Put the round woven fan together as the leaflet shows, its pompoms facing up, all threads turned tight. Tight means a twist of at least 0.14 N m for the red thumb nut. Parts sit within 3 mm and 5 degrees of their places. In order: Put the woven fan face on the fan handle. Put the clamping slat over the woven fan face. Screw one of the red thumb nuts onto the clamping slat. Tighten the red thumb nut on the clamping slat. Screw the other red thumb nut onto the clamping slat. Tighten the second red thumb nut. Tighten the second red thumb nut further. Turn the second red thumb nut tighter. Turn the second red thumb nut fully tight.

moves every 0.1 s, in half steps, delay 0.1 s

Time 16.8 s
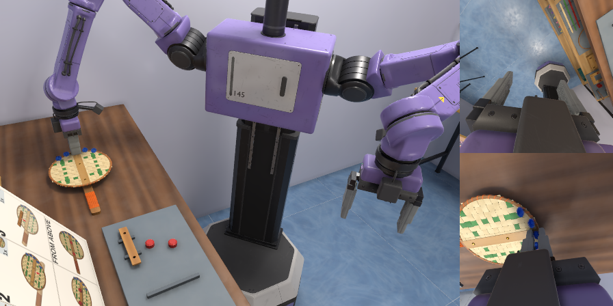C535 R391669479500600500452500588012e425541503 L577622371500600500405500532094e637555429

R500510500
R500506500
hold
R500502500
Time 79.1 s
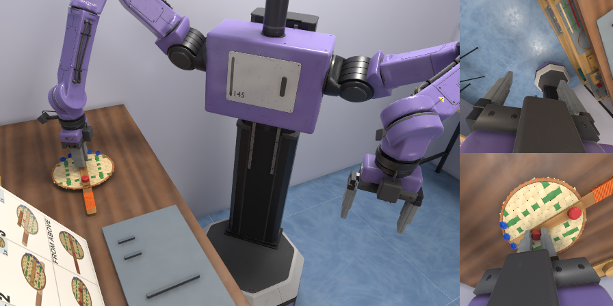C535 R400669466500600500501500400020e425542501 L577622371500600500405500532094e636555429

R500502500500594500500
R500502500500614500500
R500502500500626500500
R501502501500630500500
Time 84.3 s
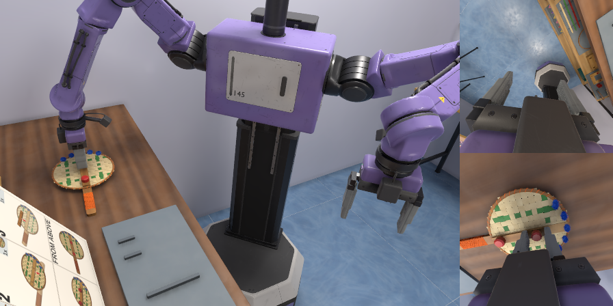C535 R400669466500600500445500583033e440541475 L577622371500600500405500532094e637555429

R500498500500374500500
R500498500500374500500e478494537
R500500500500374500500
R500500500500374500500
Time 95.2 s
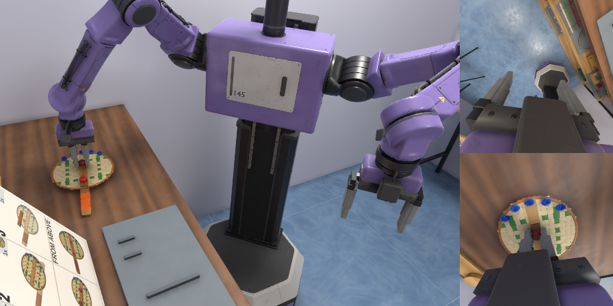C535 R401669466500600500599500512019e453549459 L577622371500600500405500532094e636555429

R500502500500630500500
R500502500500622500500e514516483
R500502500500606500500
R500502500500576500500
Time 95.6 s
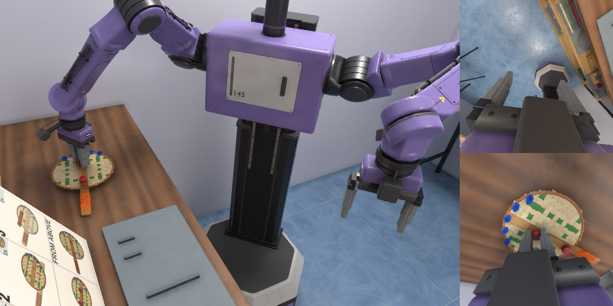C535 R401669466500600500584500445019e455551456 L577622371500600500405500532094e636555429

R500502500500542500500
hold
hold
hold
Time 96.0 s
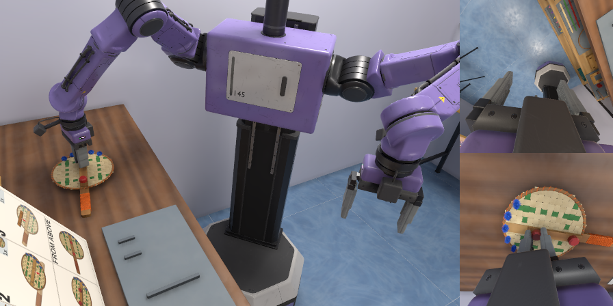C535 R401669466500600500566500425019e456552455 L577622371500600500405500532094e636555429

R500502500501498499514
hold
hold
hold
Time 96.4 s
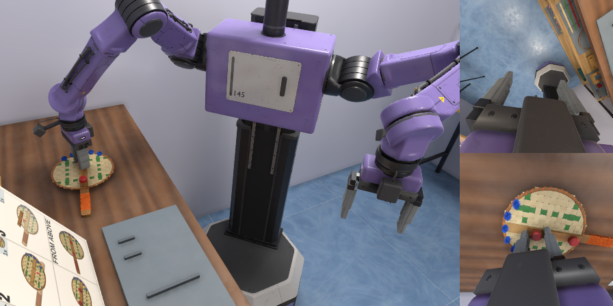C535 R400670466500600500566500425033e456553455 L577622371500600500405500532094e637555429

R499498501500494500500
R499498501500468500500
R500498500500436500500e496494507
R500500500500402500500
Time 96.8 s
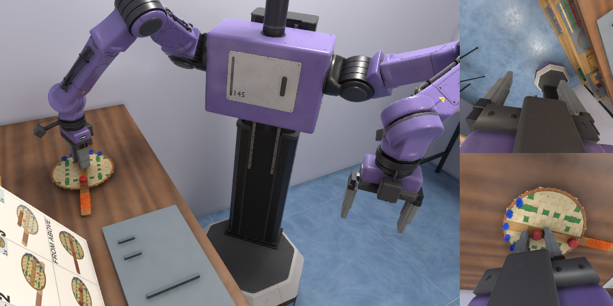C535 R400669466500600500575500434033e456552455 L577622371500600500405500532094e637555429

R501500501500382500500e490488513
R500500500500370500500
R500500500500366500500e485484519
R500500500500366500500
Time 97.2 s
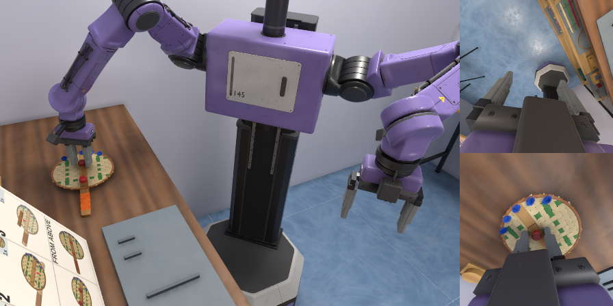C535 R400669466500600500600500503033e454550458 L577622371500600500405500532094e636555429

R500500500500366500500e481482523
R501500501500366500500
R500500500500366500500
R500500500501366499500
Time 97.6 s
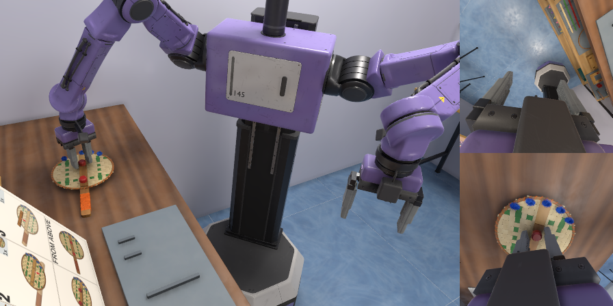C535 R400669466499600500562500578033e450547462 L577622371500600500405500532094e636555429

R500498500501366499500e477484533
R500498500500366500500
R500500500500366500500
R500500500500366500500
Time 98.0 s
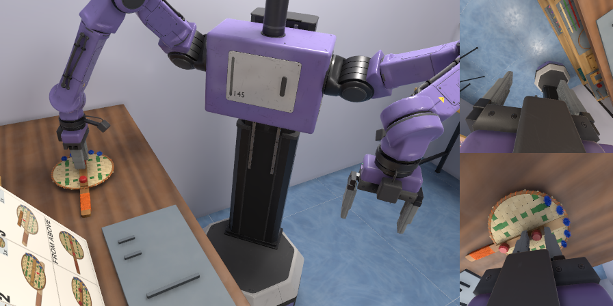C535 R400669466500600500480500598033e445543469 L577622371500600500405500532094e637555429

R500500500500368500500
R500500500500368500500e475490537
R500500500500368500500
R500500500500366500500
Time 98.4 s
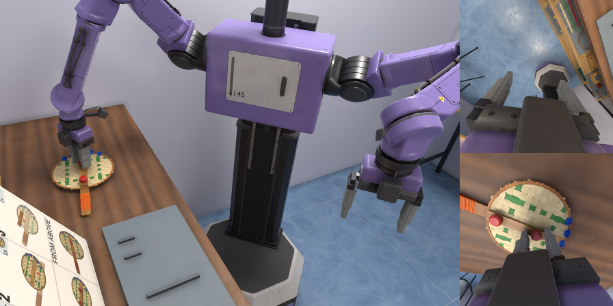C535 R400669466500600500413500549033e439541477 L577622371500600500405500532094e637555429

R500498500500366500500
R501500501501366501500
R500500500501368501500
R500500500500368500500
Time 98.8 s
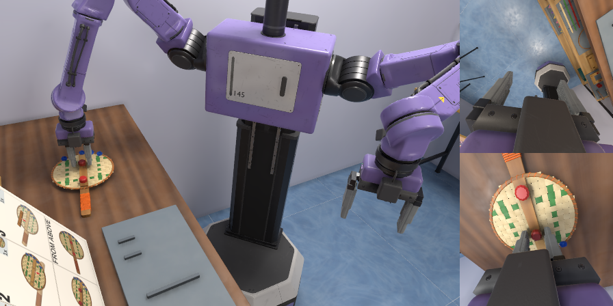C535 R400669466500600500407500464033e434540485 L577622371500600500405500532094e637555429

R500498500500370500500
R500498500500380500500
R500500500500396500500
R500500500500422500500e486504523
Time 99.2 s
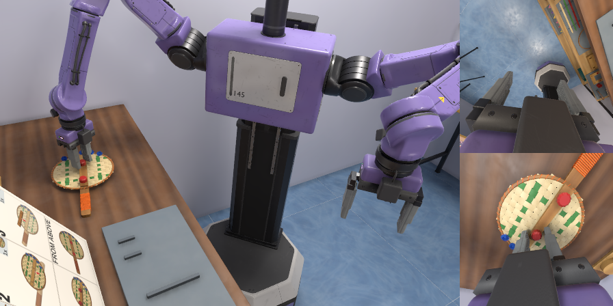C535 R400669466500600500469500405033e428540495 L577622371500600500405500532094e637555429

R500500500500446500500
R500500500500470500500
R500500500500486500467
hold
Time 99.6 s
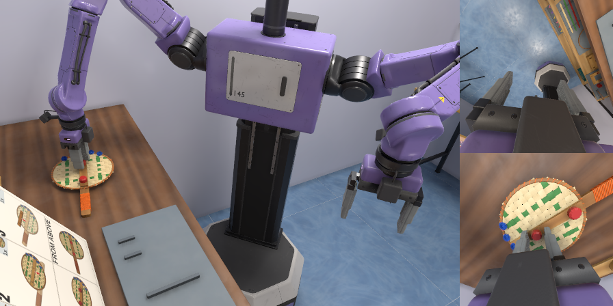C535 R401669466501600500494500400031e427541497 L577622371500600500405500532094e636555429

hold
hold
R500500500500504500500
R500500500500530500500
R500500500500560500500
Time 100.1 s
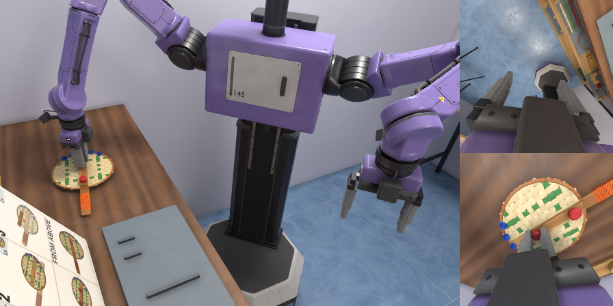C535 R400669466500600500493500400019e427541497 L577622371500600500405500532094e636555429

R500502500500594500500
R501502501500614500500
R501502501500624500500
R500502500501626501500
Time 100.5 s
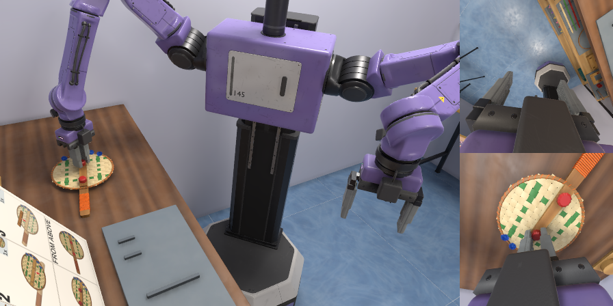C535 R400669466500600499437500422019e431540490 L577622371500600500405500532094e636555429

R499502501501628501500
R499502501500628500500
R499502501500628500500
R500502500500626500500
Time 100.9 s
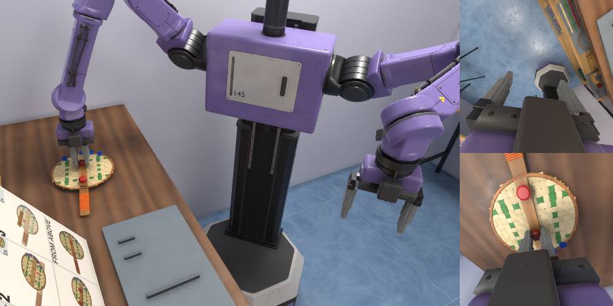C535 R401669466500600499400500494019e435540483 L577622371500600500405500532094e636555429

R500502500500626500500e532508450
R500502500500628500500
R499502501501628499500
R499502501501628499500
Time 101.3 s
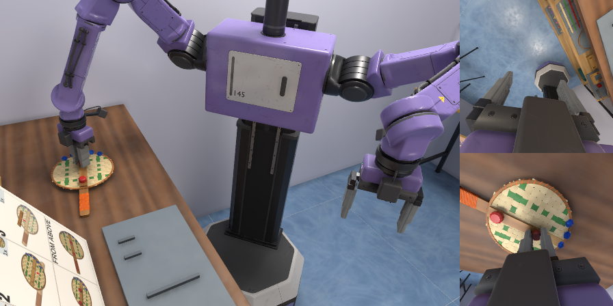C535 R401669466500600499428500569019e441541474 L577622371500600500405500532094e636555429

R499502501500626500500
R500502500500626500500
R500502500500626500500
R500502500500628500500e530522460
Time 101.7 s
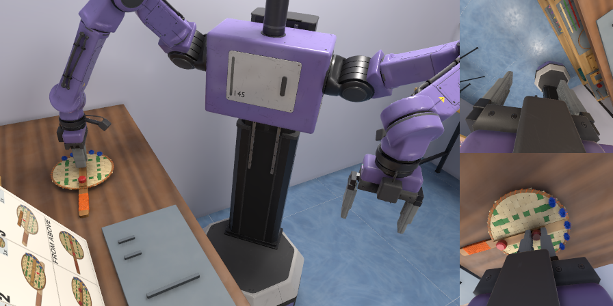C535 R400669466500600500502500600019e446544467 L577622371500600500405500532094e636555429

R500502500500628500500
R500502500500628500500
R500502503500626500500
R500502503500628500500e522520471
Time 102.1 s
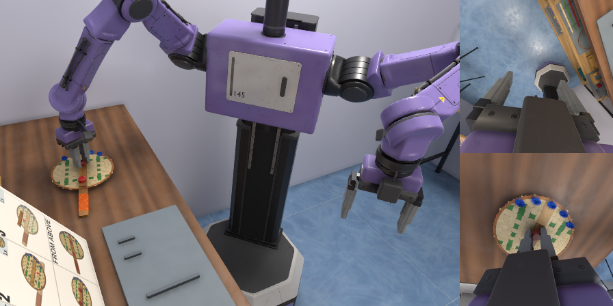C535 R400669466500600500568500573019e450547462 L577622371500600500405500532094e636555429

R500502503501628499500
R500502500501628499500
R500502500500626500500
R500502500500624500500e515516481
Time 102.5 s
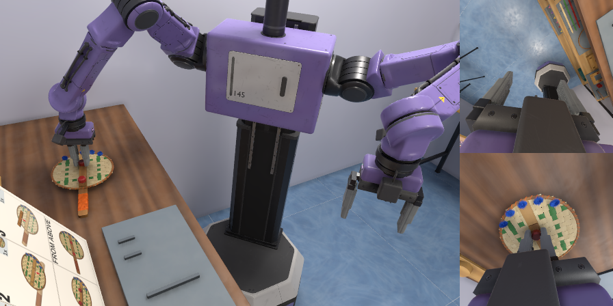C535 R400669466500600500599500489019e454551457 L577622371500600500405500532094e636555429

R500502500500612500500
R500502500500592500500
R500502500500556500500
hold
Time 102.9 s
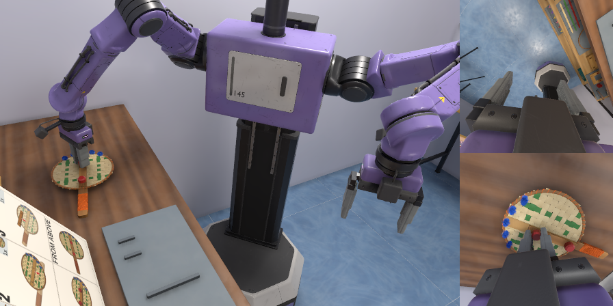C535 R400669466500600500571500429019e456552455 L577622371500600500405500532094e636555429

R500502500501506499500
hold
hold
hold
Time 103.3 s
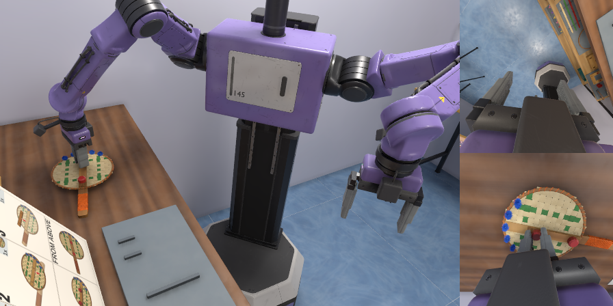C535 R400669466500600500566500425019e456553455 L577622371500600500405500532094e636555429

R500502500500498500514
hold
hold
hold
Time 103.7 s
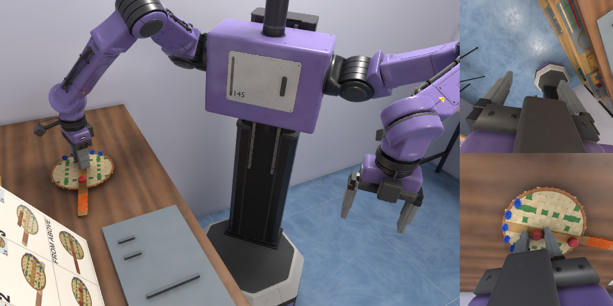C535 R400670466500600500566500425033e456553455 L577622371500600500405500532094e637555429

R500498500500494500500
R500498500500468500500
R500500500500434500500e496496504
R500500500500400500500
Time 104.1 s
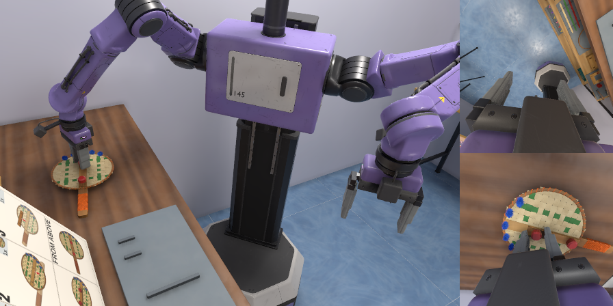C535 R400670466500600500579500439033e455552455 L577622371500600500405500532094e637555429

R501500501500378500500e490490510
R501500501500368500500
R501500501500364500500
R500500500500364500500e482484522
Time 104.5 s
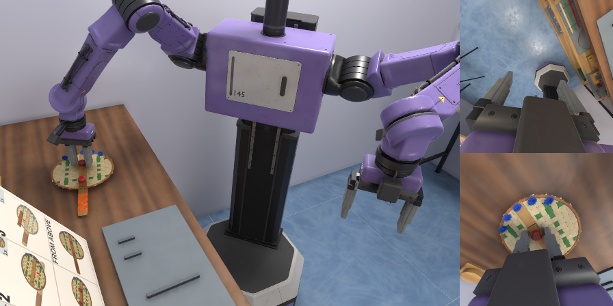C535 R401670466500600500599500516033e453549458 L577622371500600500405500532094e637555429

R499498501500364500500
R500498500500364500500
R500500500500364500500
R500500500500364500500e477484530
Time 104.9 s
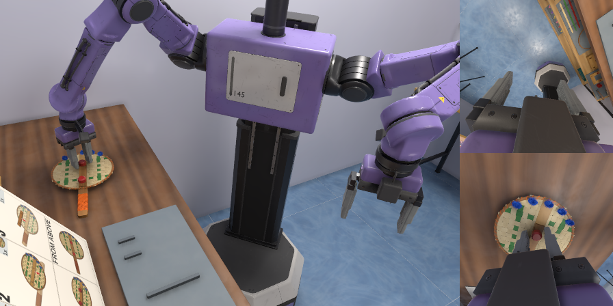C535 R401669466500600500560500580033e450547462 L577622371500600500405500532094e636555429

R500500500500364500500
R500498500501364501500
R500500500501364501500
R500500500500364500500
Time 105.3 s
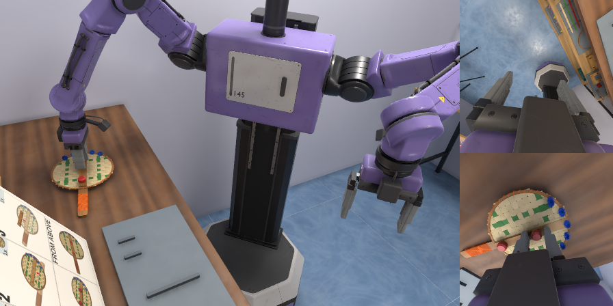C535 R401669466500600500465500594033e444543470 L577622371500600500405500532094e636555429

R500500500500364500500
R500500500500364500500
R500500500501366501500
R500498500501366501500e477494536
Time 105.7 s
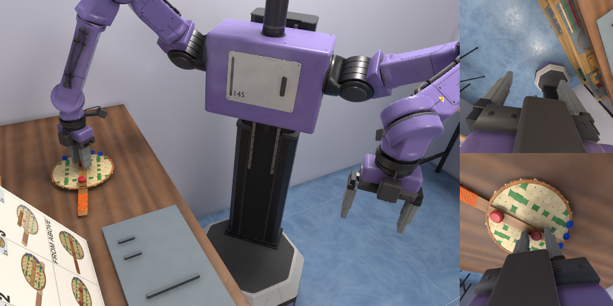C535 R400669466500600499410500543033e439541477 L577622371500600500405500532094e637555429

R500498500500368500500
R500500500500378500500
R500500500500394500500
R500500500500420500500
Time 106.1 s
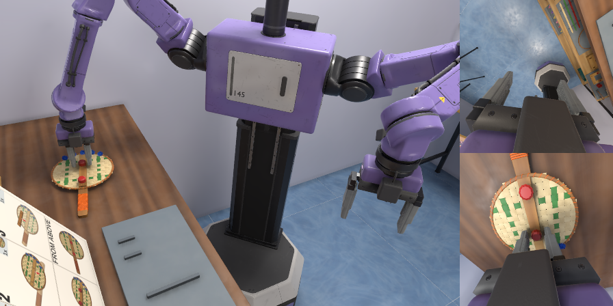C535 R400669466500600499407500463033e434540485 L577622371500600500405500532094e636555429

R500500500500446500500
R500500500501470501500
R500500500501486501467
R500500500500494500500
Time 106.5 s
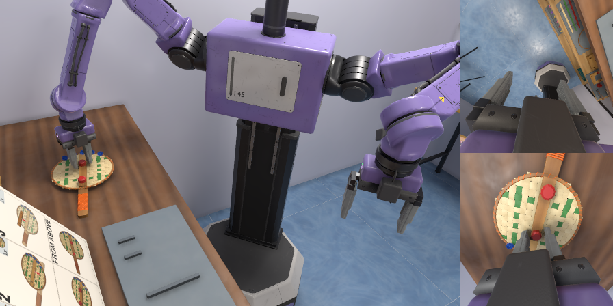C535 R400669466500600500425500434033e432540489 L577622371500600500405500532094e636555429

hold
hold
R500500500500506500500
R500500500500530500500
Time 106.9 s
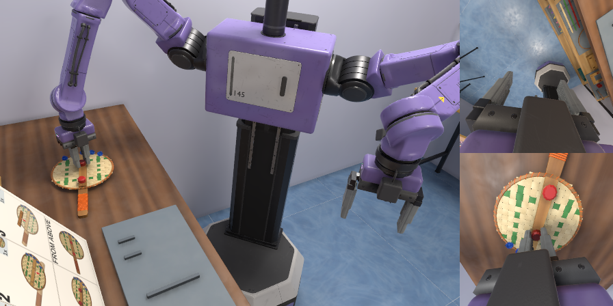C535 R400669466500600500425500433019e432540489 L577622371500600500405500532094e636555429

R500500500500562500500
R500500500500592500500
R500500500500612500500
R501500501500624500500e529504453
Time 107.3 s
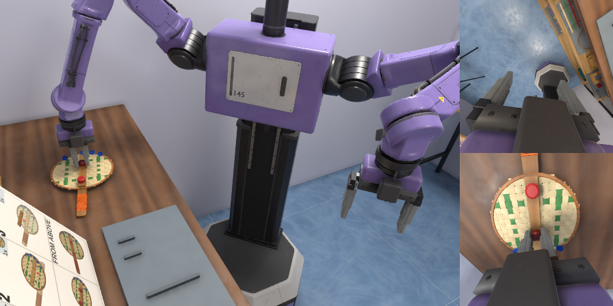C535 R400669466500600500402500479019e434540484 L577622371500600500405500532094e636555429

R501500501500626500500
R499500501500626500500
R500500500500626500500
R500502500500626500500
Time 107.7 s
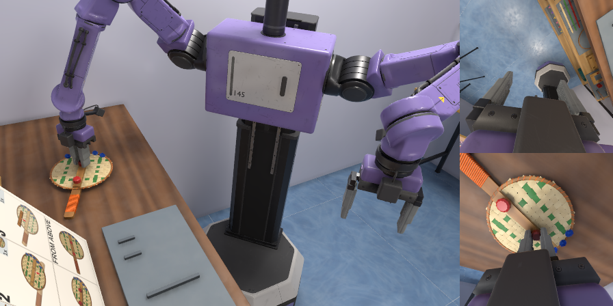C535 R400669466500600500413500549019e439540478 L577622371500600500405500532094e636555429

R500502500500626500500
R500502500500626500500
R500502500500628500500e530520457
R499504501500628500500
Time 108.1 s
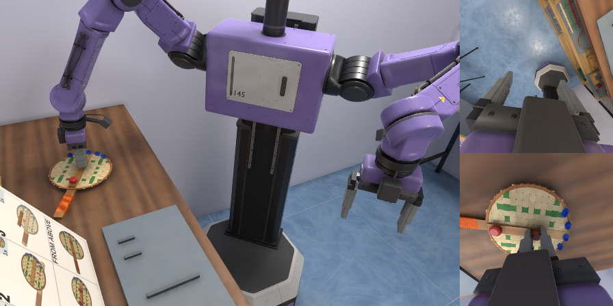C535 R400670466500600500477500597019e444543470 L577622371500600500405500532094e636555429

R499504501500626500500
R499504501500626500500
R499506501500624500500e522524466
R499506501500614500500
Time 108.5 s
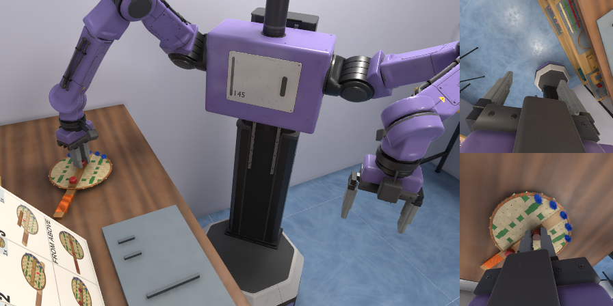C535 R400670466500600500556500583019e449546463 L577622371500600500405500532094e637555429

R500506500500602500500
R500506500500588500500
R499506501500576500500
R500506503500566500500e508514486
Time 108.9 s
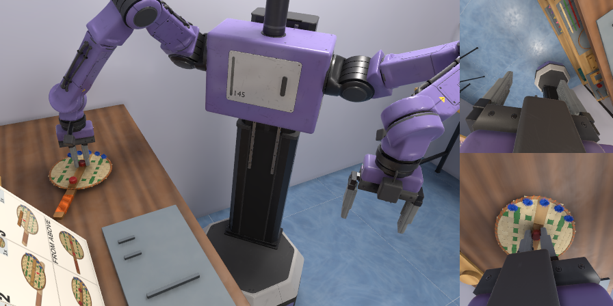C535 R400670466500600500596500527019e452549459 L577622371500600500405500532094e636555429

R500506503500560500500
R501504501501554499500
R500506500501550499500
R500506500501544499500
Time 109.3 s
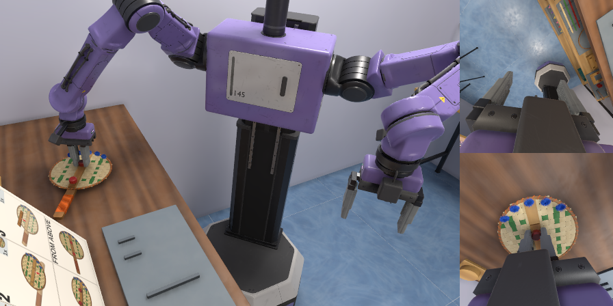C535 R400670466500600500600500491019e454551457 L577622371500600500405500532094e636555429

R500506500500538500500
R500506500500524500500
hold
hold
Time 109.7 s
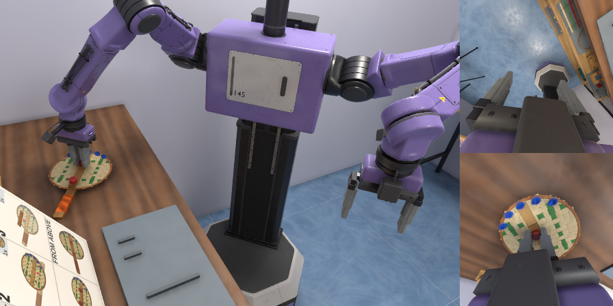C535 R400670466500600500596500474019e454551456 L577622371500600500405500532094e636555429

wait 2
R500508503
R500510503
R500512503
R500512500501506499500
R500512500501512499500
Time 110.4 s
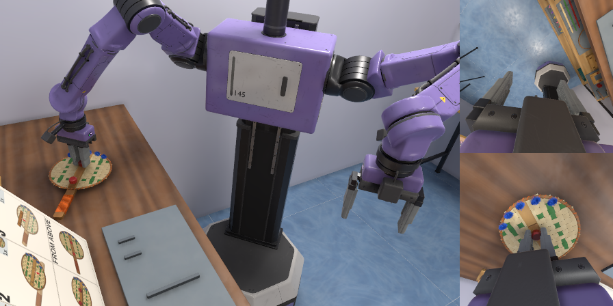C535 R400670466500600500596500473019e454551456 L577622371500600500405500532094e637555429

R500512500501522499500
R500512500501530499500e500510494
R501512501500534500500e503512491
R500512503500534500500
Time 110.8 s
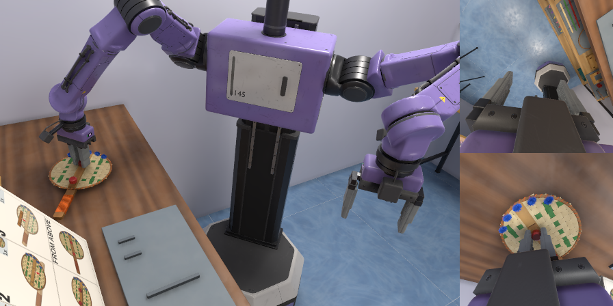C535 R400670466500600500591500459019e455552455 L577622371500600500405500532094e637555429

R500512503499530499500
R500512503500526497500
R500510500501520499500
R500510500501514499500
